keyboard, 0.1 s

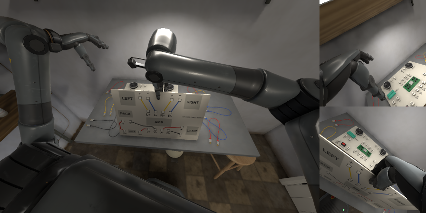R -7 335 342, -2 95 -32, 7 32 95, 0, tips 16 43 122, 24 55 124, 6 56 124, -14 57 120. L -272 220 472, 30 89 34, -31 43 -85, 96, tips 17 13 122, 29 -106 123, 6 -107 125, -18 -107 121. Base. Head 20 50. Camera 1451, 0 77 64, 100 0 0

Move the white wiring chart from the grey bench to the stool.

R> r6 s4
